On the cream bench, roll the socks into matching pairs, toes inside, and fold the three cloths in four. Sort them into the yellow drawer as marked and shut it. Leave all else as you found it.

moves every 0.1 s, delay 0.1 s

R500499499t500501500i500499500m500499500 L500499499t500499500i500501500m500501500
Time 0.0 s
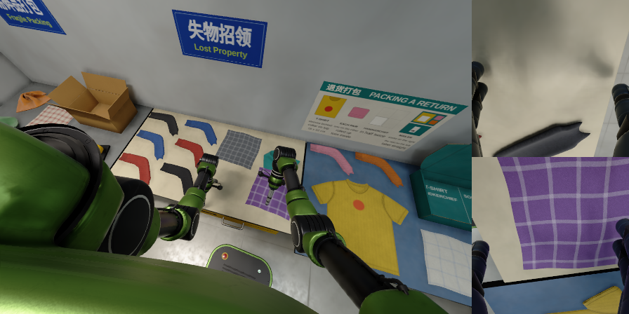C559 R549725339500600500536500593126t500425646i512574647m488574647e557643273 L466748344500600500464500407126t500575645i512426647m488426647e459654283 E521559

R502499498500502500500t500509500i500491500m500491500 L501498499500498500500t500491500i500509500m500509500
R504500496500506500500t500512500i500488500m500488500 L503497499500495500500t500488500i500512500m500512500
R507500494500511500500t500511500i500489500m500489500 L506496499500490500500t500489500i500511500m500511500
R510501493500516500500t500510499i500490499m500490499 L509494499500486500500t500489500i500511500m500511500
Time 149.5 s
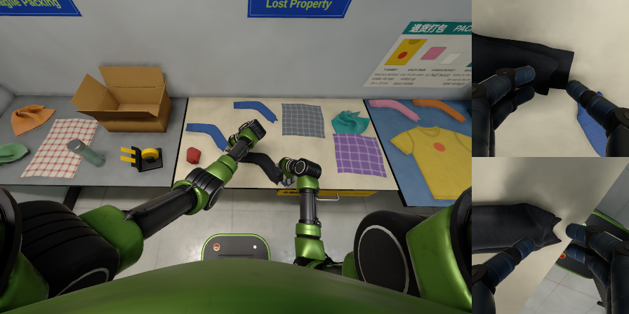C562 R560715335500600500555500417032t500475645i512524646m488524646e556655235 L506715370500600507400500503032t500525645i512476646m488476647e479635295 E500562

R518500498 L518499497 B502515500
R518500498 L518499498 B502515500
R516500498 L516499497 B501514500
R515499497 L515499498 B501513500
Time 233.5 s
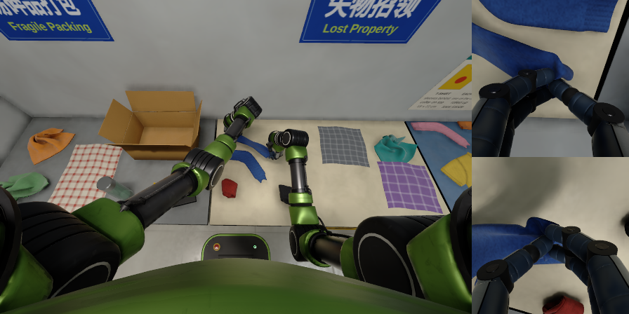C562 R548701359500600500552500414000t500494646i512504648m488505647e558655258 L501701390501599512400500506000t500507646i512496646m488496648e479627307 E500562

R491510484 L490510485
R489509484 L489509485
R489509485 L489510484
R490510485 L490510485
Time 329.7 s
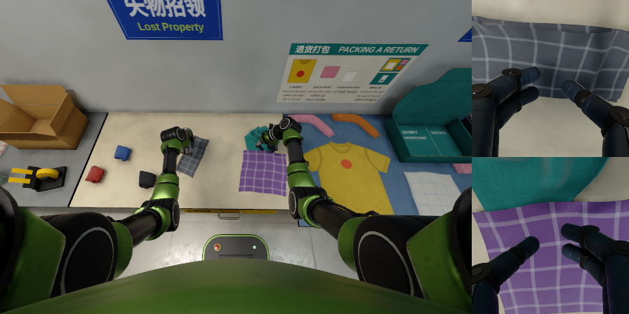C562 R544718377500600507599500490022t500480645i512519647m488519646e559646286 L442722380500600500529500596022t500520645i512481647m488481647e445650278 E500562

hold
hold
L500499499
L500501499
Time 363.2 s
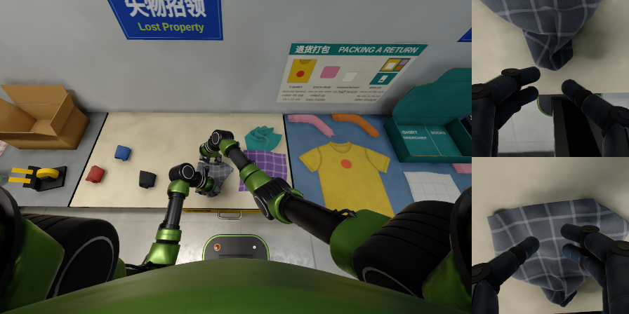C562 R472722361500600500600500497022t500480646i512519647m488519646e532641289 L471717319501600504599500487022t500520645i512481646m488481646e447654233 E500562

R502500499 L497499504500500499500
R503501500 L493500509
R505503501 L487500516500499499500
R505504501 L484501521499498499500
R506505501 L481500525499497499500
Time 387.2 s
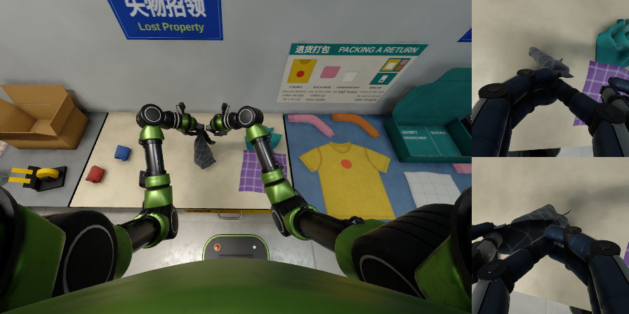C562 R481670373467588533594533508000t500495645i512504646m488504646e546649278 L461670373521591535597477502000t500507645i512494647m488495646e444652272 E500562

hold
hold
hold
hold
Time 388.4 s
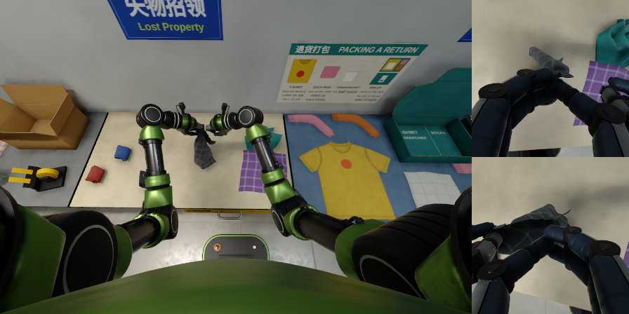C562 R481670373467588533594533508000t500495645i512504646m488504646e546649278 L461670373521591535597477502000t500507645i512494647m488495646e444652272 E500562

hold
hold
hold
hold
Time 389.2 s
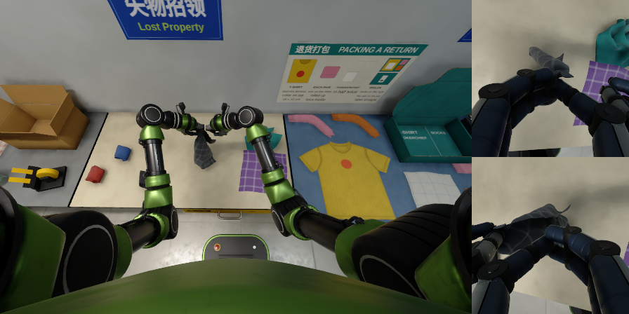C562 R481670373467588533594533508000t500495645i512504646m488504646e546649278 L461670373521591535597477502000t500507645i512494647m488495646e444652272 E500562

hold
hold
hold
hold
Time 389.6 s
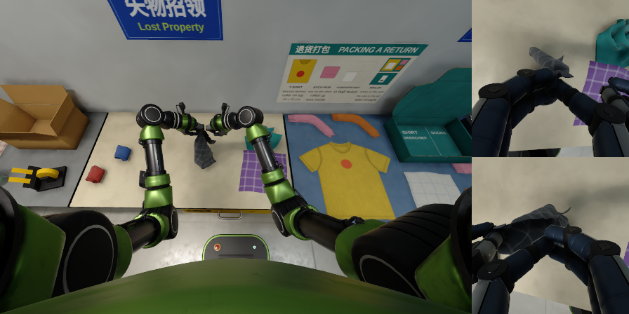C562 R481670373467588533594533508000t500495645i512504646m488504646e546649278 L461670373521591535597477502000t500507645i512494647m488495646e444652272 E500562

hold
hold
hold
hold
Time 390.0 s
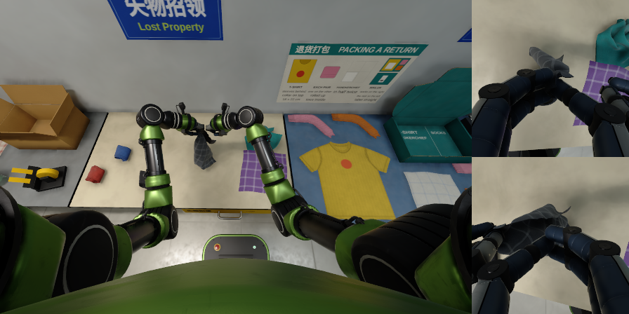C562 R481670373467588533594533508000t500495645i512504646m488504646e546649278 L461670373521591535597477502000t500507645i512494647m488495646e444652272 E500562

hold
hold
hold
hold
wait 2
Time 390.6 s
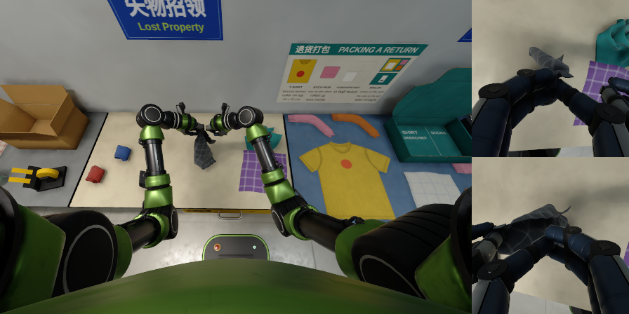C562 R481670373467588533594533508000t500495645i512504646m488504646e546649278 L461670373521591535597477502000t500507645i512494647m488495646e444652272 E500562

hold
hold
hold
hold
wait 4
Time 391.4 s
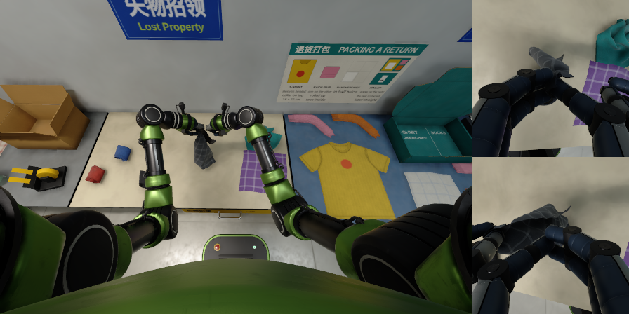C562 R481670373467588533594533508000t500495645i512504646m488504646e546649278 L461670373521591535597477502000t500507645i512494647m488495646e444652272 E500562

hold
hold
hold
hold
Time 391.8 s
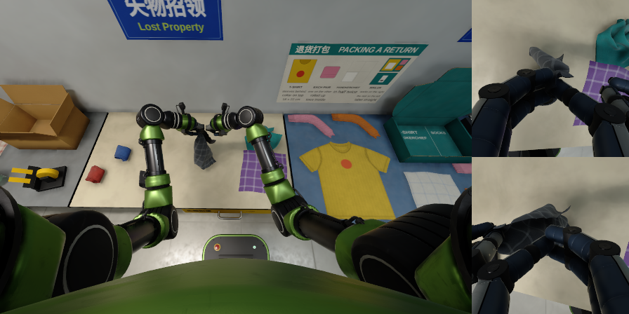C562 R481670373467588533594533508000t500495645i512504646m488504646e546649278 L461670373521591535597477502000t500507645i512494647m488495646e444652272 E500562

hold
hold
hold
hold
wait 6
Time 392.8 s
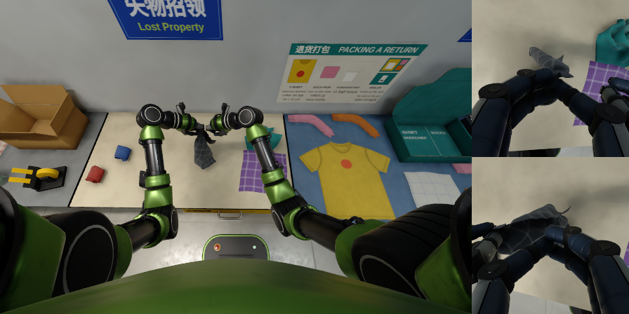C562 R481670373467588533594533508000t500495645i512504646m488504646e546649278 L461670373521591535597477502000t500507645i512494647m488495646e444652272 E500562

hold
hold
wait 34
R502502500498502502500
R505507502496505504500t500497500i500503500m500503500
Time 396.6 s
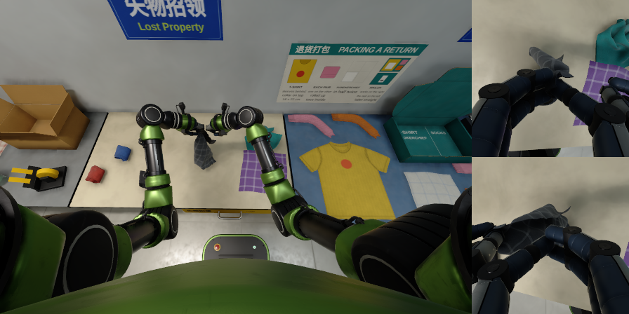C562 R481670373467588533594533508000t500495645i512504646m488504646e546649278 L461670373521591535597477502000t500507645i512494647m488495646e444652272 E500562

R508513504493508506500t500487501i500514501m500513501
R511517505491511508500t500479501i500517500m500521501
R512520506490513509500t500481500i500519500m500519500
R512522506490513509500t500488500i500513500
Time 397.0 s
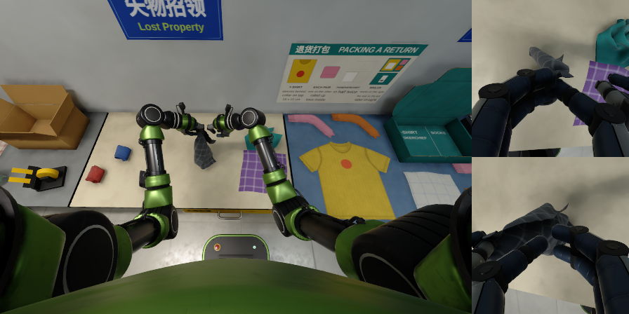C562 R483674374464588529592539498011t500485646i512513647m488513647e548649277 L461670373521591535597477502000t500507645i512494647m488495646e444652272 E500562

R512522506489513509500
R512522506489513509500
R510521506489514510500
R509522507489514510500
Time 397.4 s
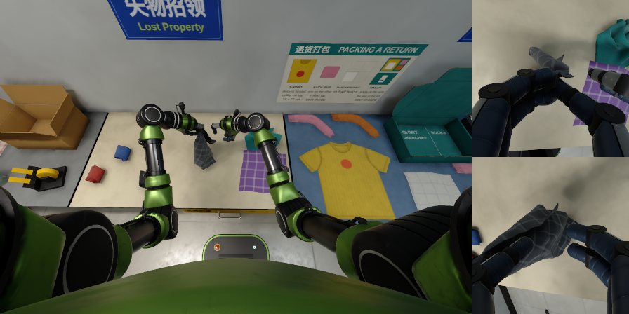C562 R487682376458588524585547477035t500473646i512525647m488525646e549650276 L461670373521591535597477502000t500507645i512494647m488495646e444652272 E500562

R505523508489514509500
R502524509489513509500
R498525511490513509500
R495527511490513509500
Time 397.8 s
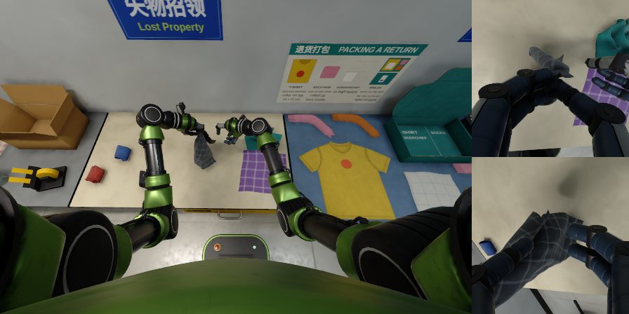C562 R488690379451585519574552457035t500473646i512526647m488526646e550650277 L461670373521591535597477502000t500507645i512494647m488495646e444652272 E500562

R492527512490514509500
R491526512490513509500
R492522510491511508500
R494517507493509506500
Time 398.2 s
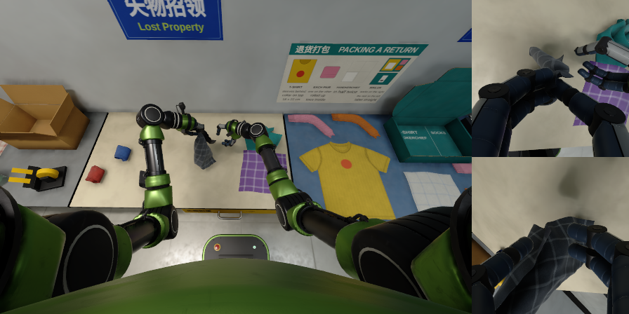C562 R486700384444582517559553439035t500473646i512526647m488526646e549648281 L461670373521591535597477502000t500507645i512494647m488495646e444652272 E500562

R497510504
R499504501
hold
hold
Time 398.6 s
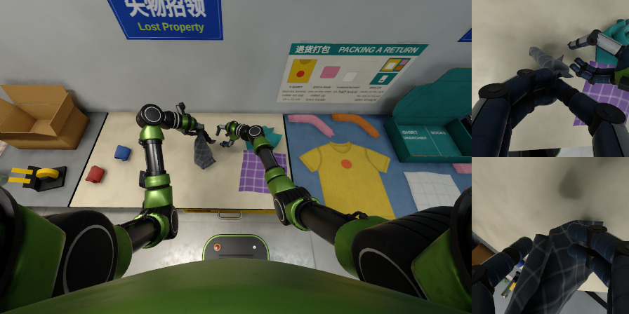C562 R484705386441580516552552432035t500473646i512526647m488526646e548647284 L461670373521591535597477502000t500507645i512494647m488495646e444652272 E500562

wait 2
R498500498
R495500497
R490501496
R487502495
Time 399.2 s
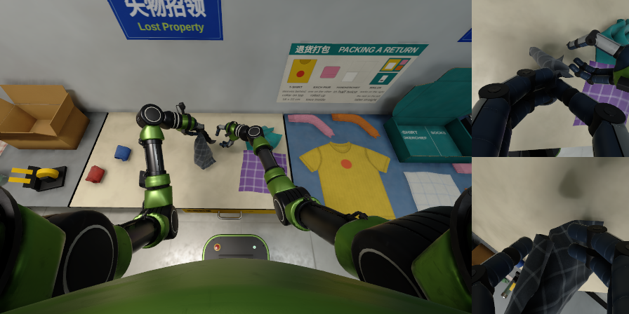C562 R483705386442580516552552432035t500473646i512526647m488526646e548647284 L461670373521591535597477502000t500507645i512494647m488495646e444652272 E500562

R486503494
R486503494
R486503494
R486503494
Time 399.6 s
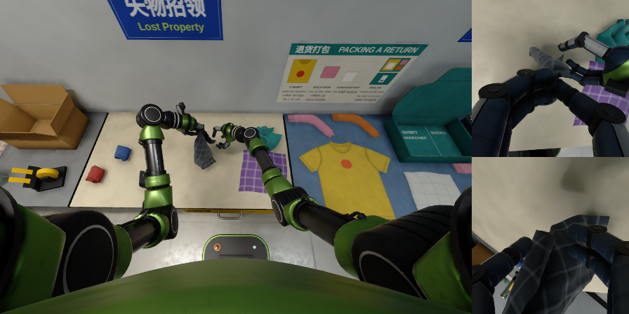C562 R479706384442580516552552432035t500473646i512526647m488526646e546646284 L461670373521591535597477502000t500507645i512494647m488495646e444652272 E500562

R488503494
R491501495
R495500497
hold
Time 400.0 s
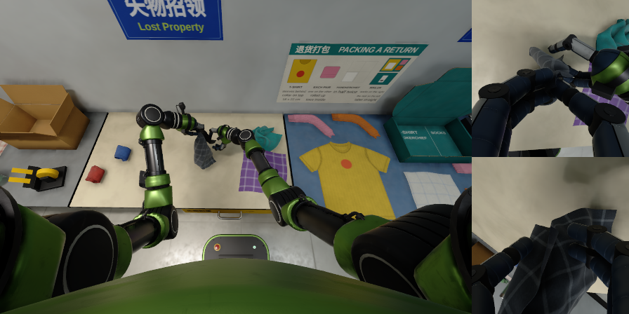C562 R474707383442580516552552432035t500473646i512526647m488526646e544646284 L461670373521591535597477502000t500507645i512494647m488495646e444652272 E500562

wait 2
Rt500505500i500496500m500497500
Ri500495500m500496500
Rt500505500i500495500m500496500
Rt500506500i500495500m500496500
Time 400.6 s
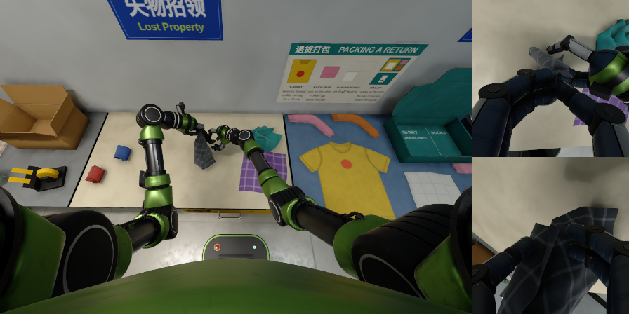C562 R473708383442580516552552432030t500476646i512523647m488524646e544646284 L461670373521591535597477502000t500507645i512494647m488495646e444652272 E500562

Rt500505500i500495500m500496500
Rt500506500i500495500m500496500
Rt500506500i500495500m500496500
Rt500505500i500495500m500496500
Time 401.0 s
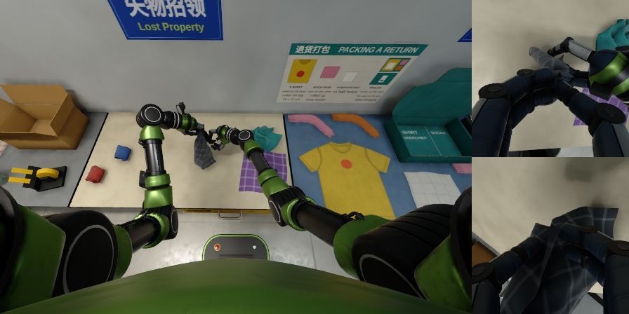C562 R473708383442580516552552432019t500482646i512518647m488519646e544646284 L461670373521591535597477502000t500507645i512494647m488495646e444652272 E500562

Rt500506500i500495500m500496501
Rt500506500i500495500m500496501
Rt500506500i500495500m500495500
Rt500506500i500495500m500494500
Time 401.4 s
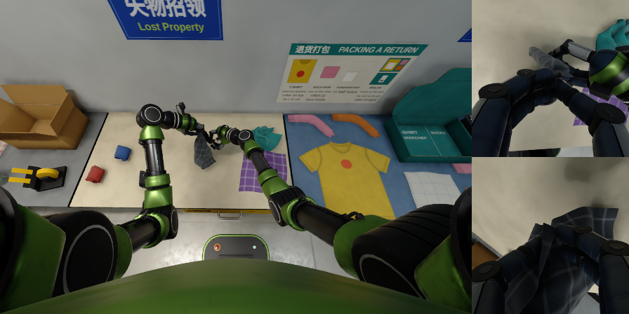C562 R473708383442580516552552432007t500489646i512512647m488515647e544646284 L461670373521591535597477502000t500507645i512494647m488495646e444652272 E500562

Rt500506500i500494500m500494500
Rt500506500i500494500m500494500
Ri500494500m500494500
Ri500493499m500494499
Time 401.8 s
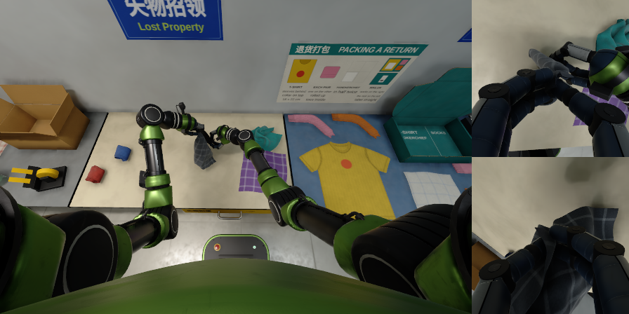C562 R473708383442580516552552432000t500495646i512507647m488509647e544646284 L461670373521591535597477502000t500507645i512494647m488495646e444652272 E500562

Rm500493499
Rt500507497i500494497m500495498
Rt500515492i500488494m500489495
Rt500522487i500482490m500483491
Rt500524485i500480489m500481490
Ri500480490
hold
Rt500522487
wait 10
R504496498500501499500 L500500499
R508493497501502496500 L499500500
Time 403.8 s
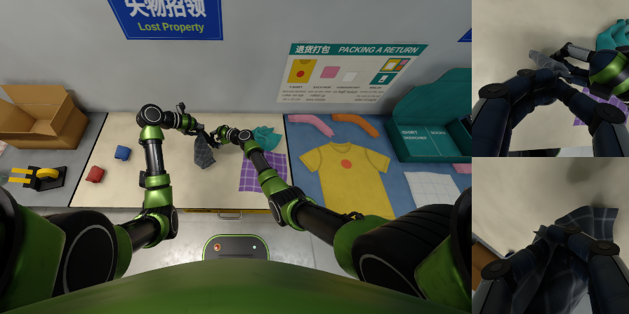C562 R473708383442580516552552432000t500497646i512504647m488506647e544646284 L461670373521591535597477502000t500507645i512494647m488495646e444652272 E500562

R513488495502503493500 L498500500
R517484494502503491500 L498500500
R521483494502503490500 L497501500
R523482494502504490500 L497501500
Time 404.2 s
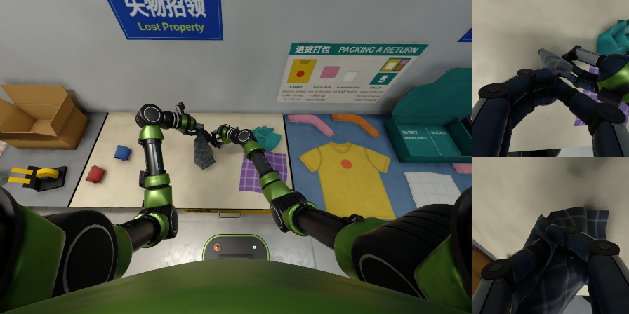C562 R477704381448583519553549431000t500497646i512504647m488506647e546648279 L460670374521591535597477502000t500507645i512494647m488495646e444652272 E500562

R522482494502504491500 L497501501
R520481494502504491500 L498501501
R519480493502503491500 L498501500
R517479492502503491500 L498501500
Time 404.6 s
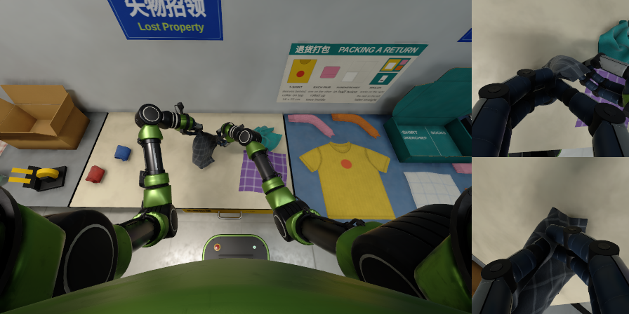C562 R485698380459588523555545430000t500497646i512504647m488506647e548651274 L459671374521591535597477502000t500507645i512494647m488495646e444651273 E500562

R515477492502503492500 L498500500
R513476492502503492500 L498500500
R511475492502503492500 L497500500
R510474493501502491500 L497501500
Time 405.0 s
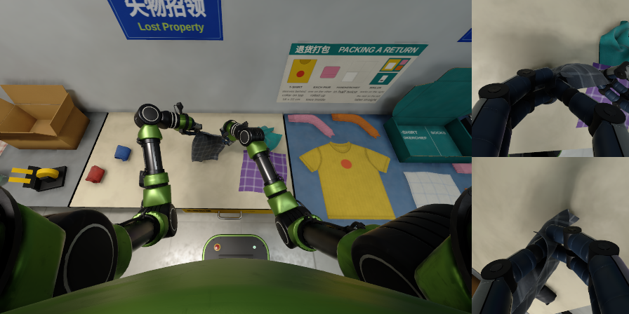C562 R491691378469591527557541429000t500497646i512504647m488506647e549652269 L458671375521591535597477502000t500507645i512494647m488495646e443651274 E500562

R508473492501503491500 L497501500
R506473492502503491500 L498501500
R503473492502503491500 L498500501
R501473492502503491500 L497500501
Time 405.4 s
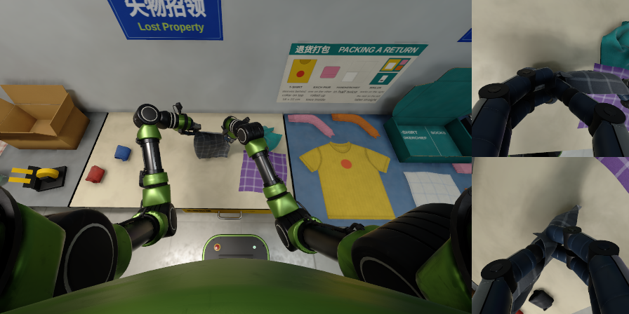C562 R494682375479593529559536427000t500497646i512504647m488506647e549652268 L457672375521591535597477502000t500507645i512494647m488495646e443651274 E500562

R500476494502503492500
R499482495501502493500 L498501500
R500489497
R500495498500501498500
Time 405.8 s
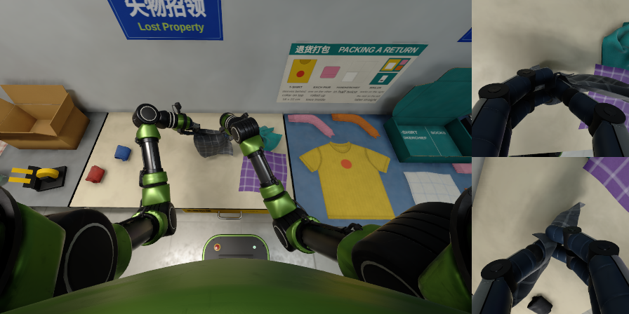C562 R494674373490594532560532426000t500497646i512504647m488506647e547652268 L456672376521591535597477502000t500507645i512494647m488495646e443651274 E500562

Ri500482491
hold
hold
hold
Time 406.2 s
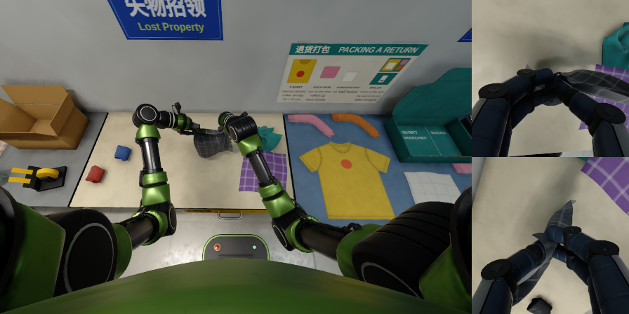C562 R494673373492594532560530426000t500497646i512504647m488506647e547652269 L455673376521591535597477502000t500507645i512494647m488495646e443651274 E500562

hold
hold
hold
hold
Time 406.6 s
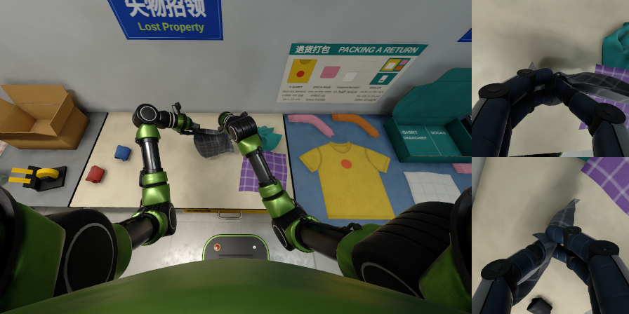C562 R494673373492594532560530426000t500497646i512504647m488506647e547652269 L455673376521591535597477502000t500507645i512494647m488495646e443651274 E500562

hold
hold
hold
hold
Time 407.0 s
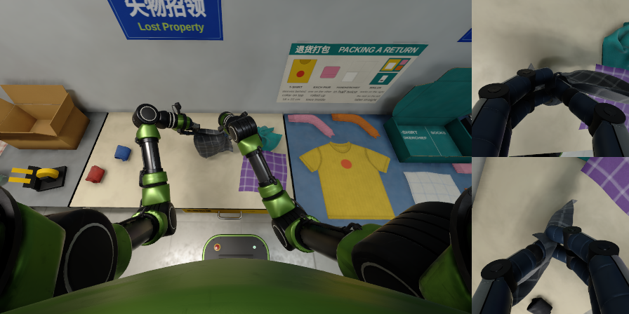C562 R494673373492594532560530426000t500497646i512504647m488506647e547652269 L455673376521591535597477502000t500507645i512494647m488495646e443651274 E500562

hold
hold
hold
hold
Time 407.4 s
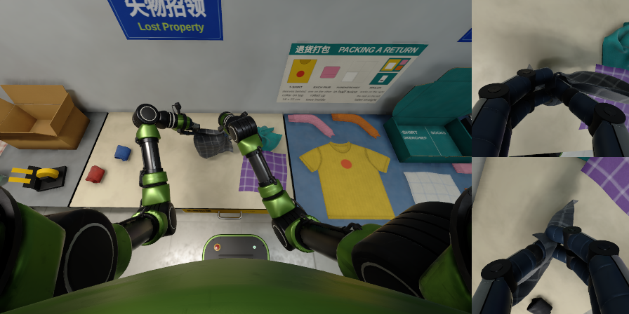C562 R494673373492594532560530426000t500497646i512504647m488506647e547652269 L455673376521591535597477502000t500507645i512494647m488495646e443651274 E500562

hold
hold
hold
hold
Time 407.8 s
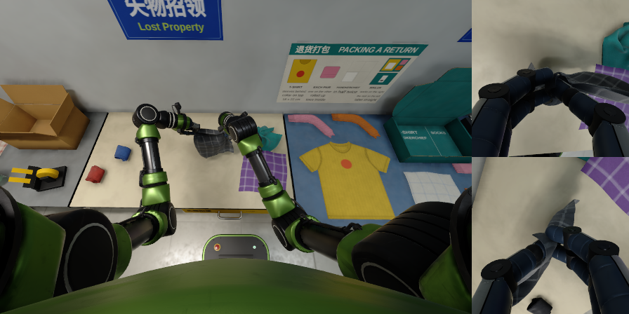C562 R494673373492594532560530426000t500497646i512504647m488506647e547652269 L455673376521591535597477502000t500507645i512494647m488495646e443651274 E500562

hold
hold
hold
hold
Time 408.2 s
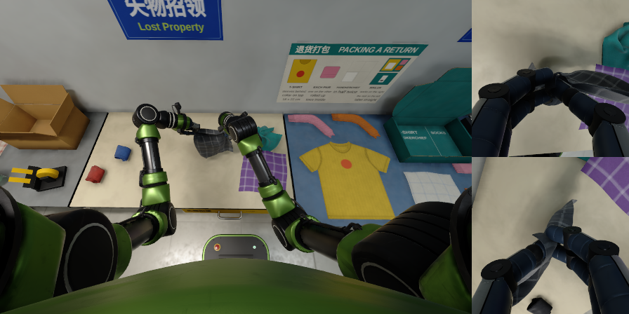C562 R494673373492594532560530426000t500497646i512504647m488506647e547652269 L455673376521591535597477502000t500507645i512494647m488495646e443651274 E500562

hold
hold
hold
hold
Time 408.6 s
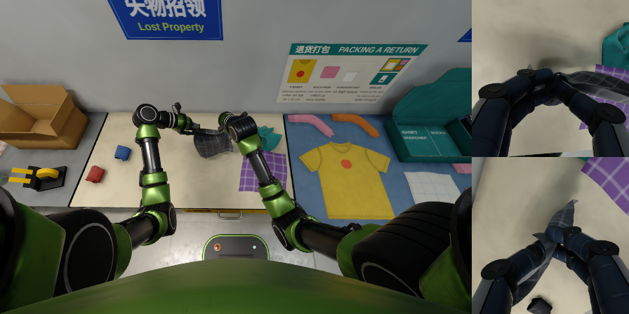C562 R494673373492594532560530426000t500497646i512504647m488506647e547652269 L455673376521591535597477502000t500507645i512494647m488495646e443651274 E500562

hold
R501502496500498500500 L501502496
R500506493500496500500 L500506493
R500512488501494500500 L500512489
R500516485501492500500 L500516486
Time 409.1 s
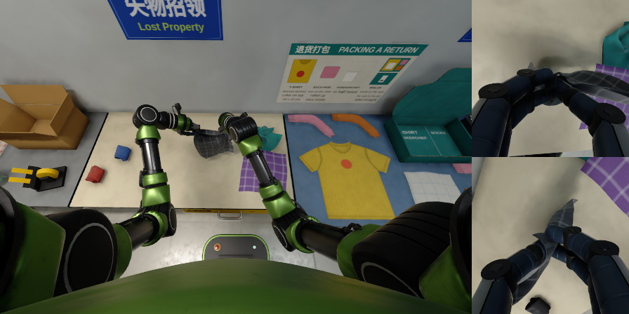C562 R494673372491594532561530427000t500497646i512504647m488506647e547652268 L455674375521591535597477502000t500507645i512494647m488495646e443651273 E500562

R500519483500491500500 L500518484
R500519483500491500500 L500519483
R500520483500491501500 L500519483
R500519483500491501500 L500519483
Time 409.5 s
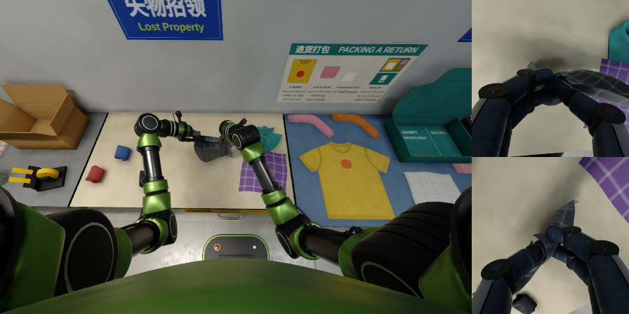C562 R494680367488594531568530433000t500497646i512504647m488506647e550653263 L455680370521591535597477502000t500507645i512494647m488495646e444653268 E500562

R500519483500491500500 L499519484
R499519483500491500500 L499519483
R499519482500492500500 L499519483
R499519483500493500500 L499519482
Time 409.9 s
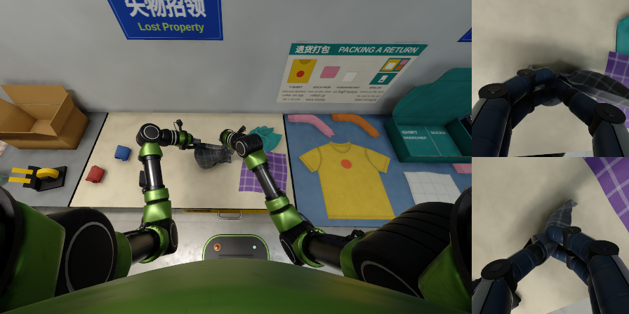C562 R493687362485594530575531441000t500497646i512504647m488506647e553654258 L455687365521591535597477502000t500507645i512494647m488495646e445654261 E500562

R499519482500494500500 L499518483
R499519482500495500500 L499518483
R499518482500495500500 L499518483
R499518482500496500500 L499519482
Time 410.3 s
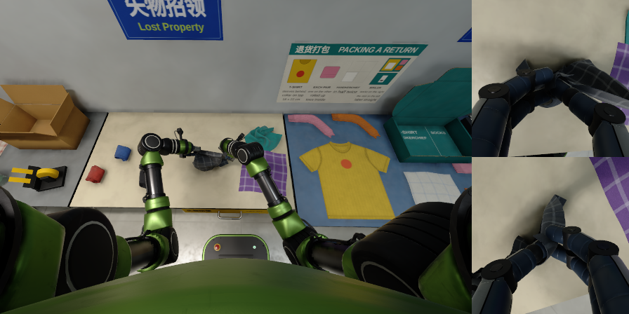C562 R493694356483594528579530447000t500497646i512504647m488506647e555655254 L454694359521591535597477502000t500507645i512494647m488495646e446655255 E500562

R499518482500496500500 L498519482
R499519482500495500500 L498519482
R499518483501495500500 L499518482
R499519482500495500500 L499518482
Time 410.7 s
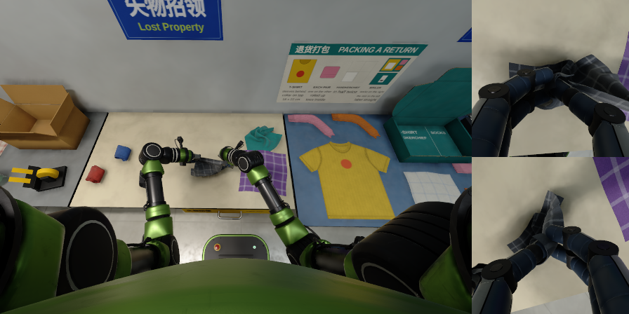C562 R492700350481594528582530452000t500497646i512504647m488506647e557655249 L454700353521591535597477502000t500507645i512494647m488495646e447655250 E500562

R499518482500496501500 L499518482
R499518482500495501500 L498518482
R499518482501495500500 L498518482
R499518482501495500500 L498518482
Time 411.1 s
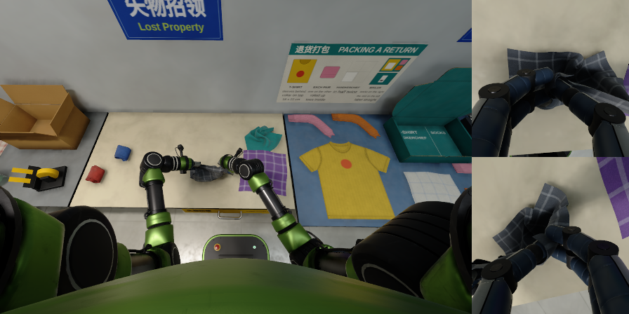C562 R491707344479594526585531456000t500497646i512504647m488506647e559655245 L453707347521591535597477502000t500507645i512494647m488495646e449655244 E500562

R499518482500495500500 L498519482
R499519482500496500500 L499519482
R499518483500496500500 L499518482
R499518482500495500500 L499518482
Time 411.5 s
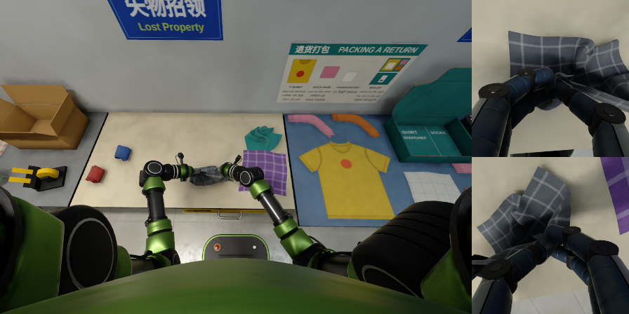C562 R491714338478594526587531461000t500497646i512503647m488506647e561655242 L452714341521591535597477502000t500507645i512494647m488495646e450655240 E500562

R499518482500495500500 L498518482
R499518481500495500500 L498518482
R499517481501496500500 L498517481
R499517480501496500500 L498517480
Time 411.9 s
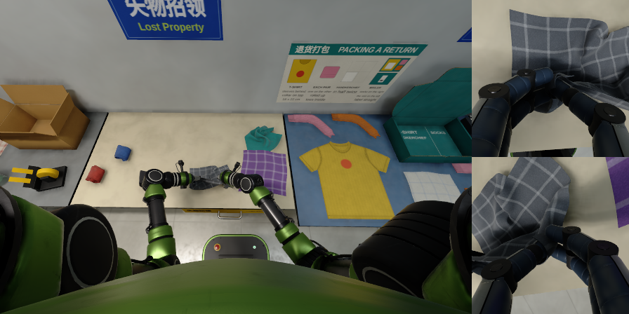C562 R490720332477594525589531467000t500497645i512503647m488506647e562655240 L452720335521591535597477502000t500507645i512494647m488495646e452655236 E500562

R498516480501497500500 L498516480
R498515479501497500500 L498515479
R499515479501497500500 L498515479
R499514479 L498514479
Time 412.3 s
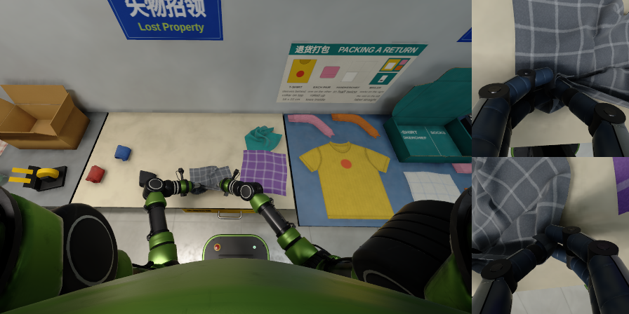C562 R489726325476594525590531470000t500497645i512503647m488506647e564655238 L451727328521591535597477502000t500507645i512494647m488495646e454654232 E500562

R499512482500498500500 L499512482
R499509486 L498508487
R500505491500499500500 L499505492
hold
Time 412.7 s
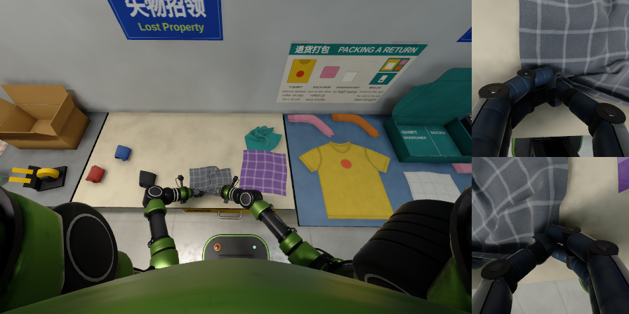C562 R489731319476594525591531473000t500497645i512503647m488506647e566654236 L450731322521591535597477502000t500507645i512494647m488495646e456653230 E500562

hold
hold
Rm500482491 Li500511495m500509496
R500499499t500513492i500490494m500489494 Lt500493496i500505497m500504498
